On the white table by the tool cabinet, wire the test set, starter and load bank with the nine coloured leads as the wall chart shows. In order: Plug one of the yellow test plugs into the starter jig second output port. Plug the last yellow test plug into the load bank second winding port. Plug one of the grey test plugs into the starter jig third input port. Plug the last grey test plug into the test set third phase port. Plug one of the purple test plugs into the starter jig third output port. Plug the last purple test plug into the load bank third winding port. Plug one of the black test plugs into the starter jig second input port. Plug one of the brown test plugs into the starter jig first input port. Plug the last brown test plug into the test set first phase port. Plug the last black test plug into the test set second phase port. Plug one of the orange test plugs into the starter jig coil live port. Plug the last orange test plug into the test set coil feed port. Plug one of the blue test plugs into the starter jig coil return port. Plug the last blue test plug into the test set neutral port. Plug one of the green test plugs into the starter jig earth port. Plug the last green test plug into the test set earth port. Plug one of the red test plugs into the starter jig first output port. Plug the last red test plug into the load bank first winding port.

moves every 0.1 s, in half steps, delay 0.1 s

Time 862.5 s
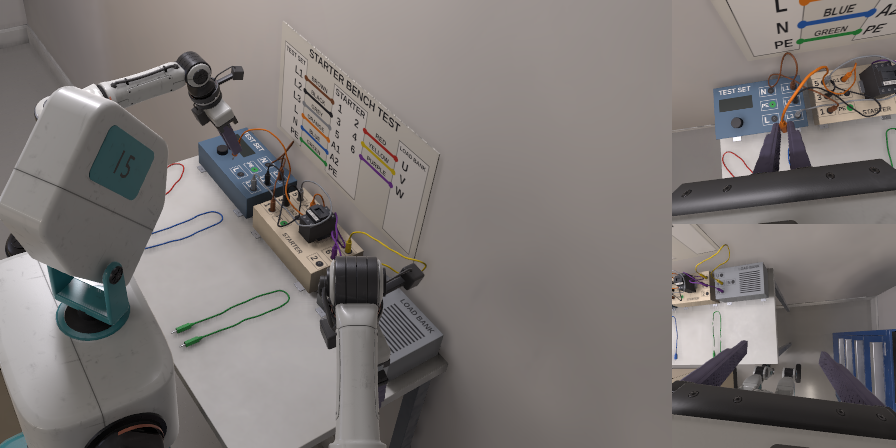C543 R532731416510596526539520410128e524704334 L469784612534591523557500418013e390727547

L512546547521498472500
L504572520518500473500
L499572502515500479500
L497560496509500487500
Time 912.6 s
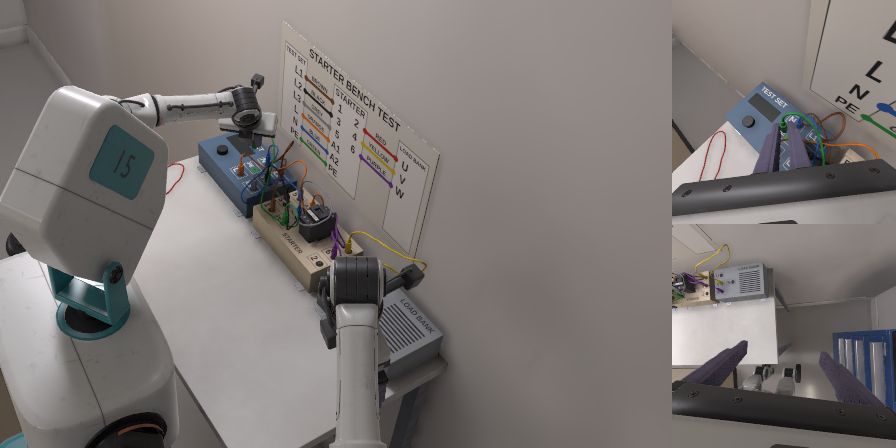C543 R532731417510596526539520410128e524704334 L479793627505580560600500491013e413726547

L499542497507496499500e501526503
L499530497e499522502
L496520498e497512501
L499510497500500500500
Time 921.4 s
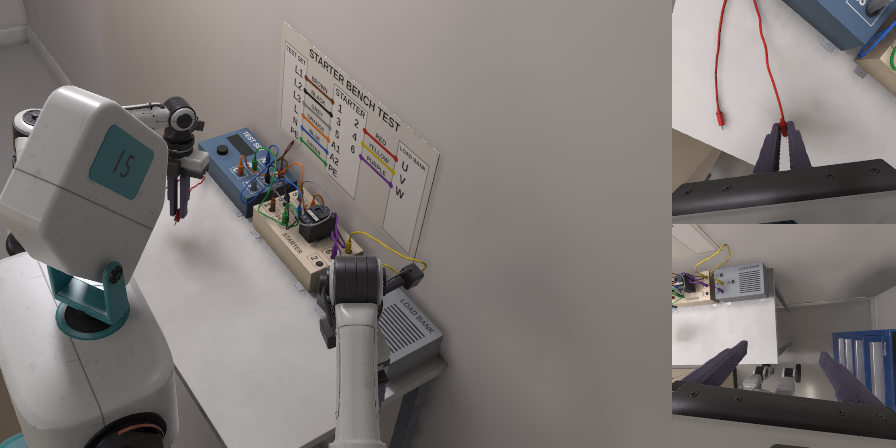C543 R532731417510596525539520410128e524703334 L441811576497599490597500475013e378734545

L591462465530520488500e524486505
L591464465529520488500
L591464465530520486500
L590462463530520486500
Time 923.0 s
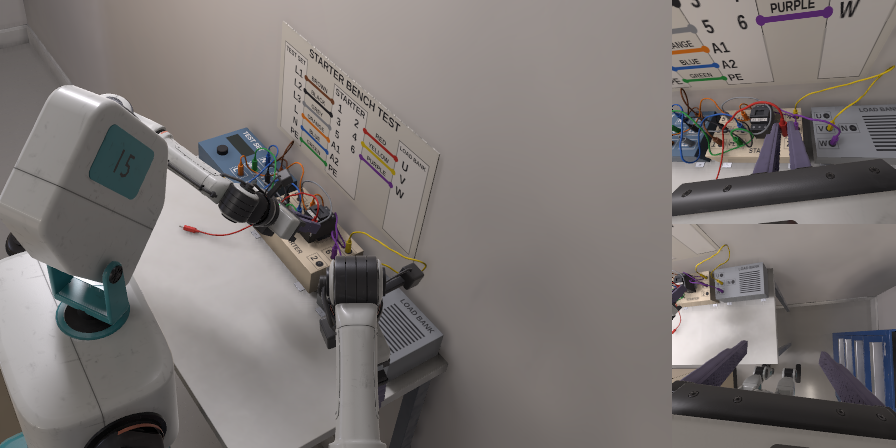C543 R532731416511596526539520410128e524703334 L520786547559563551566500425013e416725546

L507574495513514482500
L496562498508510488500e494542504
L496542500504506493500
L497528501502502496500
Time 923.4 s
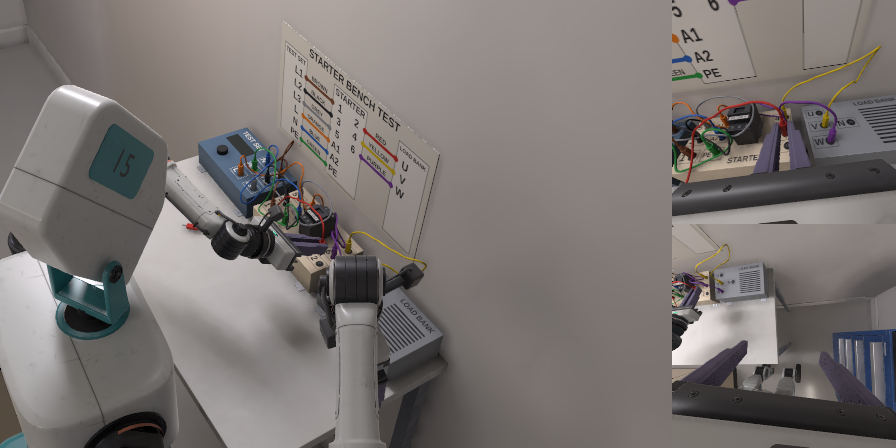C543 R532731417510596526539520410128e524704334 L523801546572548550558500418013e416737547

L499520502
L499516502
L499516502
L498518499499500502500
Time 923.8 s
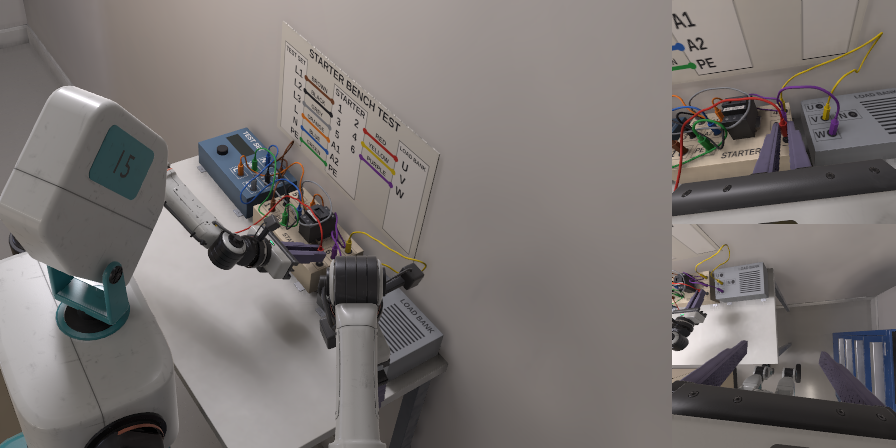C543 R532731416510596526539520410128e524704334 L523805546572547550557499418013e417740547

L498516499
hold
hold
hold
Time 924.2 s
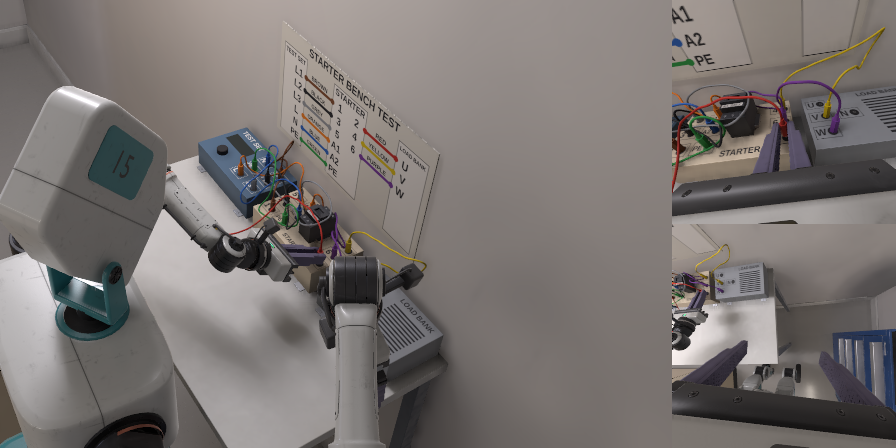C543 R532731416511596526539520410128e524703334 L523806546572547550557499418013e417740547

L496516500498500504500
L496526500497500505500
L494538499496500507500
L491546500493500510500e508506497
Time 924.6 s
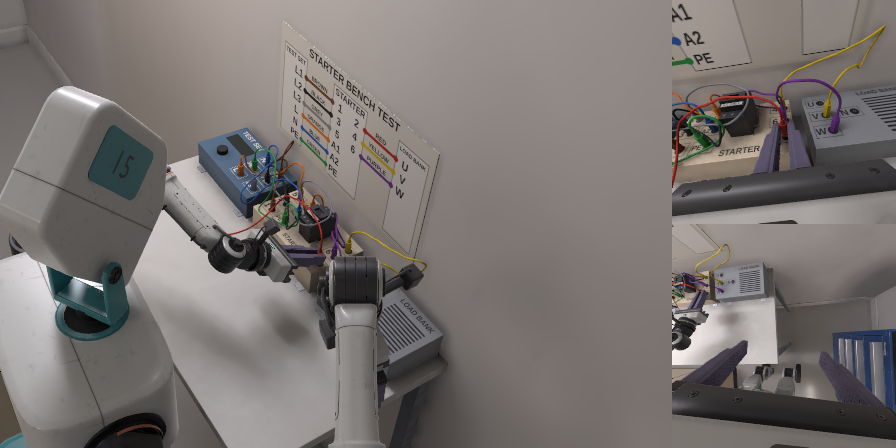C543 R532731416511596526539520410128e524703334 L523807546572547550557500418013e418741547

L491544500e508502497
hold
L494526499496500507500
L496514500498500504500
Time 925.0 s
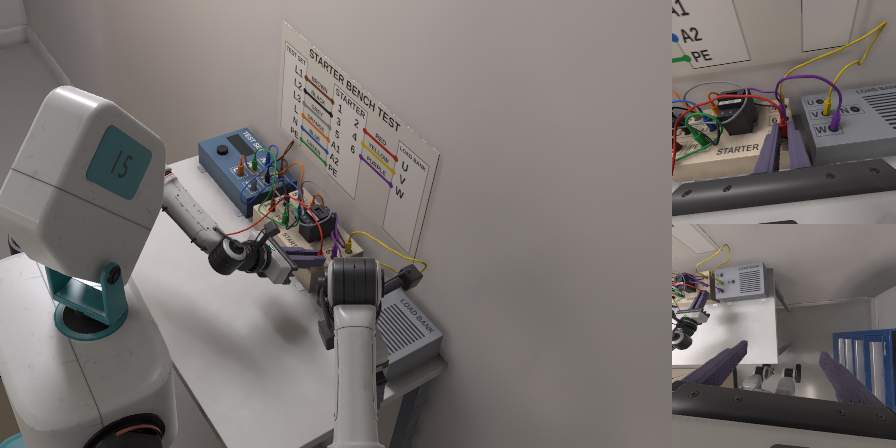C543 R531731416511596526539520410128e524703334 L523808546572547550557500418013e418741547

L497506501499500502500
L499500502
L499498502
L500498500500500500500
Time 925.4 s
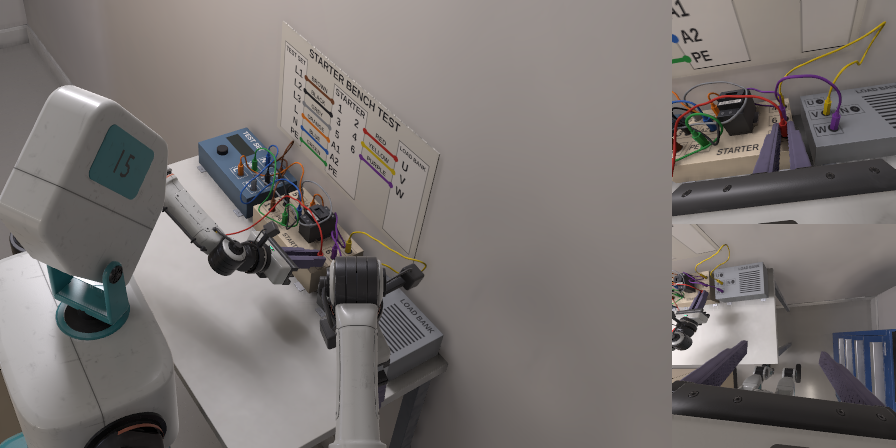C543 R532731417510596526539520410128e524703334 L523808546572547550557500418013e418741547

hold
hold
L499498502500500500510
L499498502500500500506
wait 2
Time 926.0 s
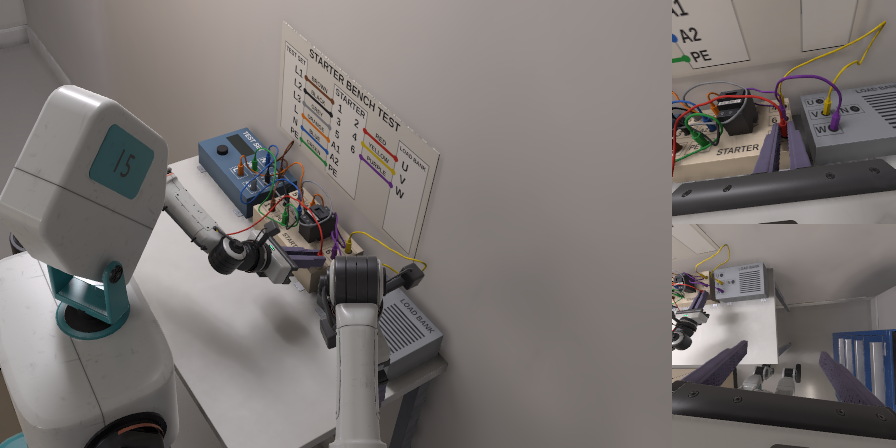C543 R532731417510596526539520410128e524703334 L523808546573547550557500418013e418741547

hold
hold
L499498497
L494482495498502504500
Re500502500 L487462494495506509500e478462504
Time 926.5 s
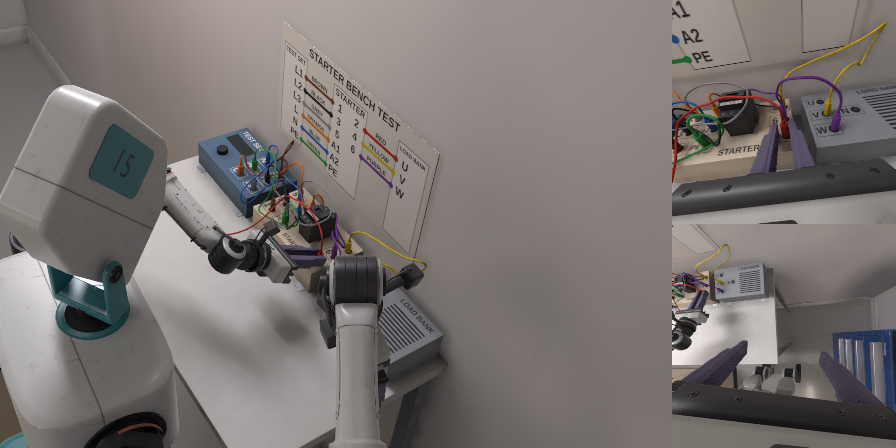C543 R532731417511596526539520410128e524703334 L523808546572547550557500418019e417741547

L482448491489512517500
L476444490487514522500
L468444493485518526500
L462452496485520530500
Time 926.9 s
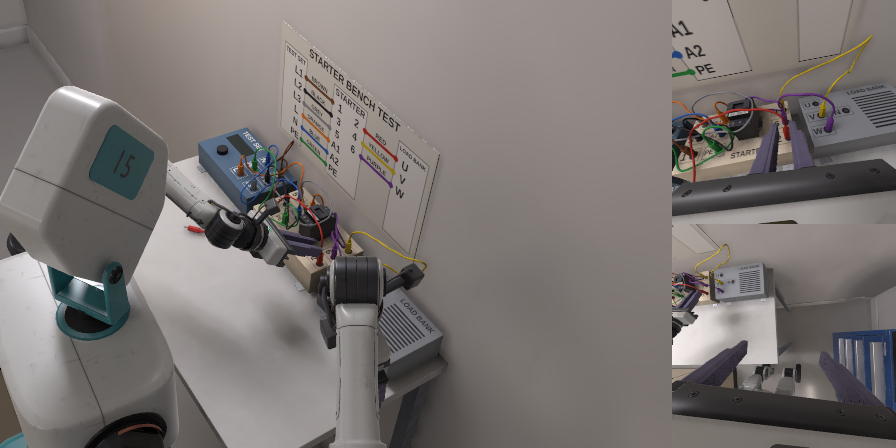C543 R532731416510596526539520410128e524704334 L519798544570558541551500414019e410731548

L454464511485520530500
L450480524486518531503e454486497
L447494534488520532500e465498498
L448504537488520532500e479496498
